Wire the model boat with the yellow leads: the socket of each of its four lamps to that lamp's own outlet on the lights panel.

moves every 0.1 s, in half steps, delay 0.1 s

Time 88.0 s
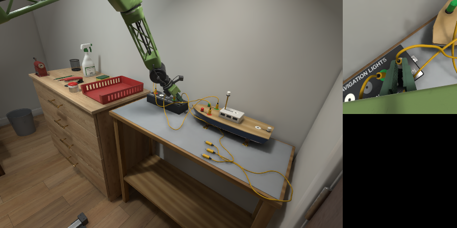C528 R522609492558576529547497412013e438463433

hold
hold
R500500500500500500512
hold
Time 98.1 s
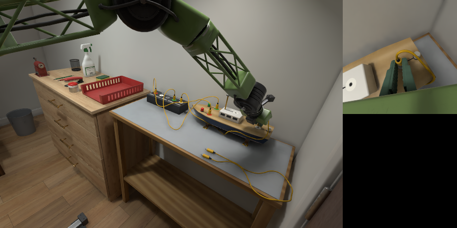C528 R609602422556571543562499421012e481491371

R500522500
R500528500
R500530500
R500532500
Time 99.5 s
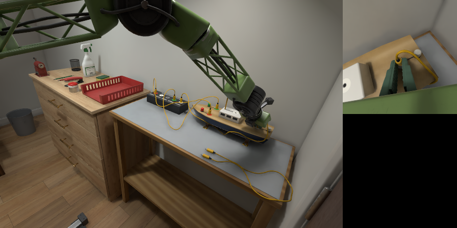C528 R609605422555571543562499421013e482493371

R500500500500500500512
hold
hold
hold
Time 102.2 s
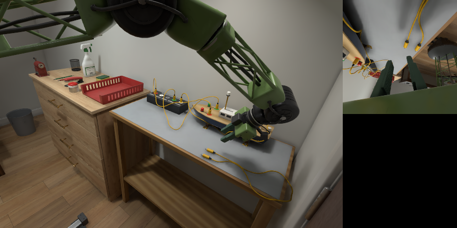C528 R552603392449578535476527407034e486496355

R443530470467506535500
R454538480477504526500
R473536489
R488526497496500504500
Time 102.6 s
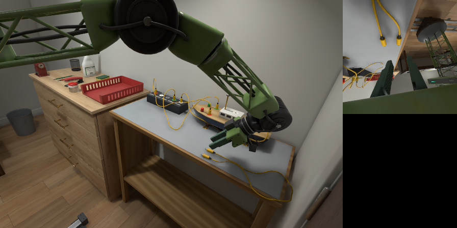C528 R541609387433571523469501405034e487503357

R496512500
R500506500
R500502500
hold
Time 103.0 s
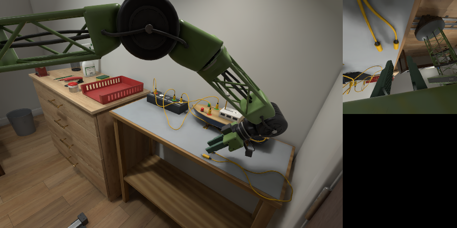C528 R541612387433571522469500405034e487504357

hold
hold
R498512500500500500495
R496524502500500500491
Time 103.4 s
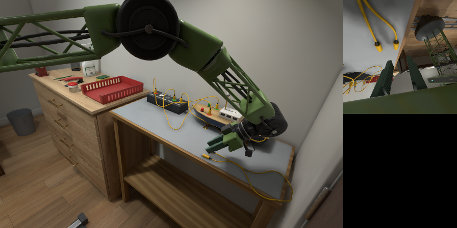C528 R541612387433571522469500405034e487504357

R494538501
R494542503
R496540502
R500532500
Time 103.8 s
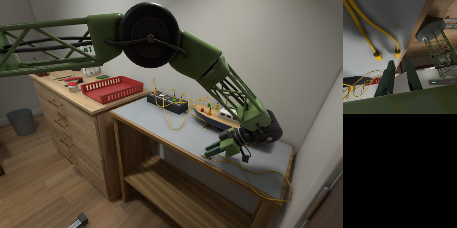C528 R539620387433571522469500405025e488508358

R500520500
R500512500
hold
hold
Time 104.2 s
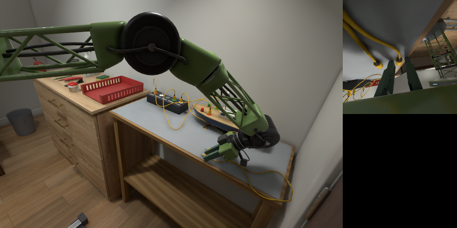C528 R539624387433571522469500405025e488512358

R500502500500500500490
R500502500500500500475
hold
hold
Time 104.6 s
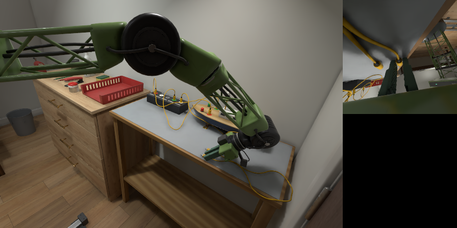C528 R539624387433571522469500405013e489512358

hold
hold
R500496500
R500484500
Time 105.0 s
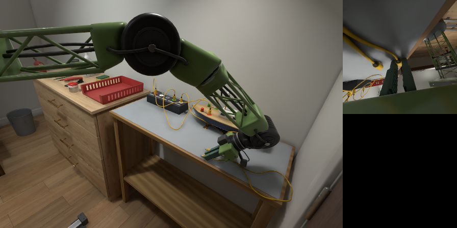C528 R539624387433571522469500405012e489512358

R500468500
R500456500
R500454500
R500470500
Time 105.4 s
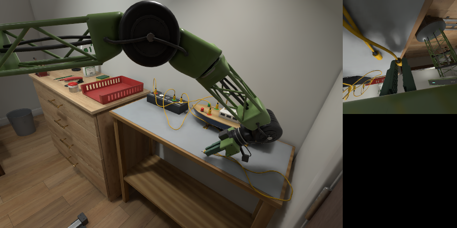C528 R539616387433571522469500405012e487505358

hold
hold
hold
R489498511
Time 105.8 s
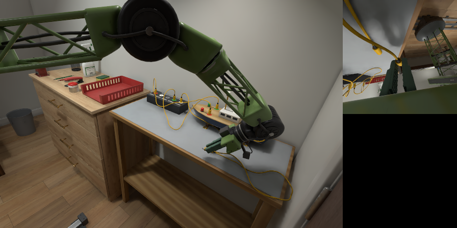C528 R539614387433571522469500405012e487505358

R474496522
R456494538
R443492551
R432490564
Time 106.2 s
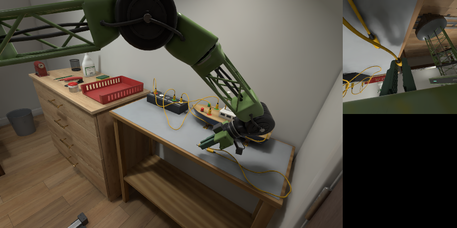C528 R532614393433571522469500405012e486499361

R423488571
R419490573
R419490573
R419488573
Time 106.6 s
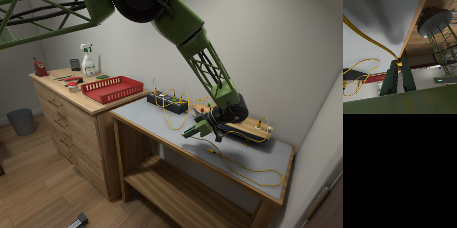C528 R516612408433571522469500405012e480487371

R419488575
R419490573
R421490573
R419488573
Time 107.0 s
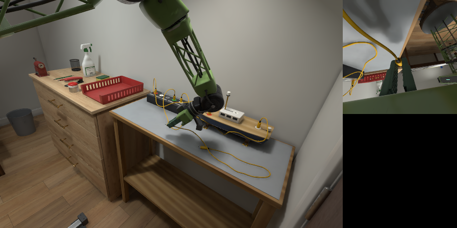C528 R498609424433571522469500405013e473476383

R419488575
R419488573
R419490573500498500500
R421490571497488494500
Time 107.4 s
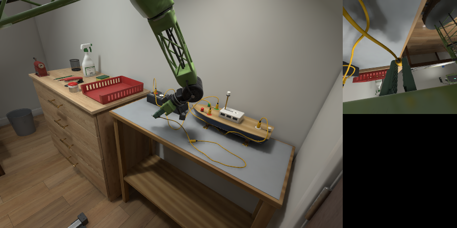C528 R479607441433571521469500405013e462467399

R423492567494478483500
R426494565493468471500
R430492562493460463500
R440490561494456457500
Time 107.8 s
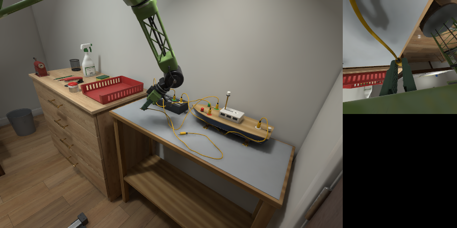C528 R465606454442581507487499401013e451459412

R450488558498456456500
R463480557502456454500
R478472558506456452500
R503464558512458453500
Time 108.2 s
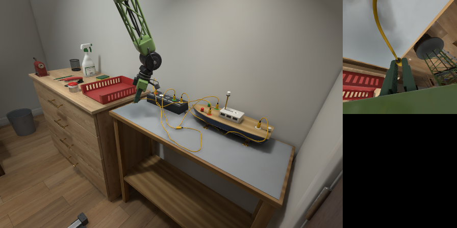C528 R455602466472596493519498402013e430446427

R523458554518460454500
R541460554520460456500
R549466559524460456500
R554476563526460458500
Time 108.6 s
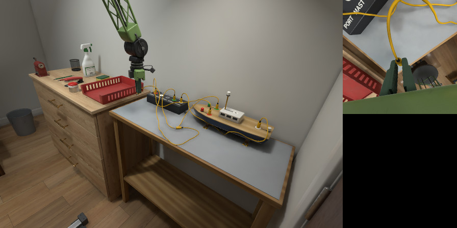C528 R461594478506600502547499412013e415434431

R554482565528460462500
R545490556525468472500
R536496544520476480500
R533496535518480484500
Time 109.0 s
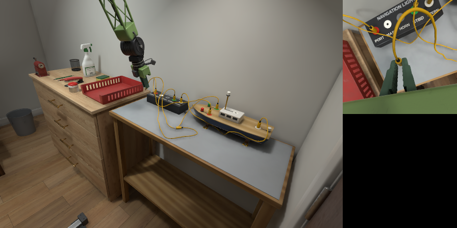C528 R471591492527593526570500428013e414433431

R529496535515482485500
R538500548522476484500
R556502572530466481500
R564512584534464479500
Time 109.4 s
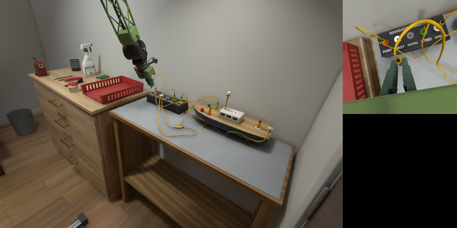C528 R478590501531585542580501440012e416435432

R564526584532468481500
R552542567523476486500
R534554539515484493500
R516550518
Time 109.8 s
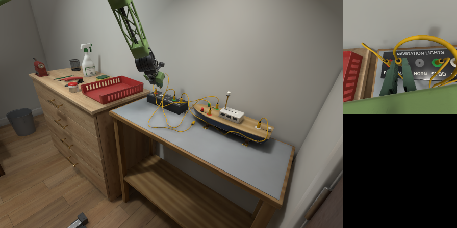C528 R490598517528571564591501459012e429454435

R508536505
R502520500
R500508500500500500500
R500502500
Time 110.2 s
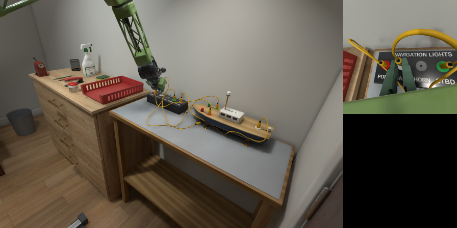C528 R491603518528571565592501460012e431458436

hold
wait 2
R502506500
R502514500500500498500
R502516500
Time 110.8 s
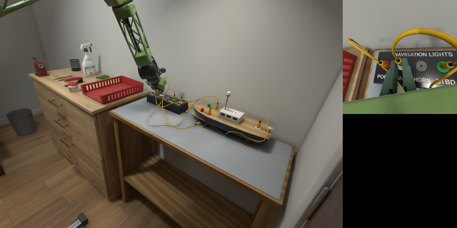C528 R491604518528571565592501460012e432460437

R500514500
R500514500
R500516500
R498518500
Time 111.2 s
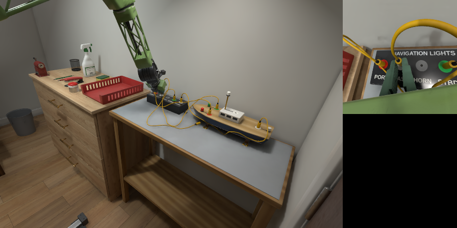C528 R491607518528570565592500460012e433462438

R498524498
R500530500
R500528500
R502526500
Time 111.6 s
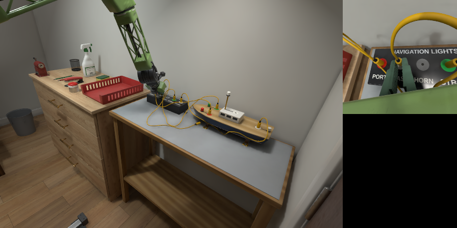C528 R491609518529569566592500460012e433464438

R502526500
hold
hold
R500518500
R500508500
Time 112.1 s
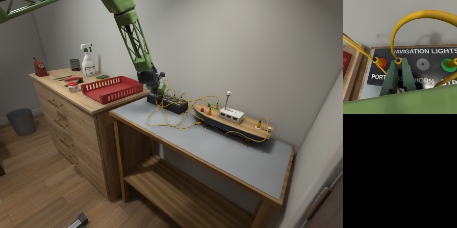C528 R491610518529569567592500460012e433464438

R500504500
R502500500
R502498500
hold
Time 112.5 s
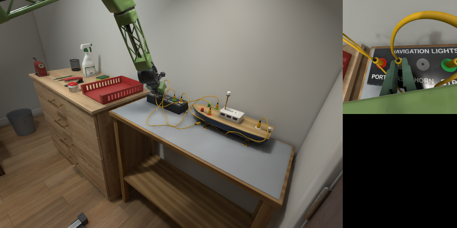C528 R491610518528570566592500460012e433464438

hold
R502500500500500500513
hold
hold
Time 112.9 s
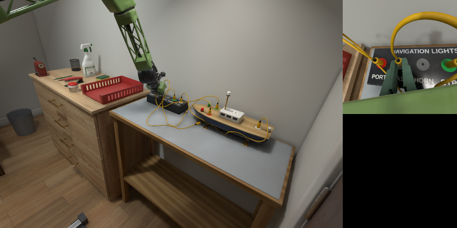C528 R491610518528570565592501460015e433463438

hold
hold
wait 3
R495488491
R492474479500502500500
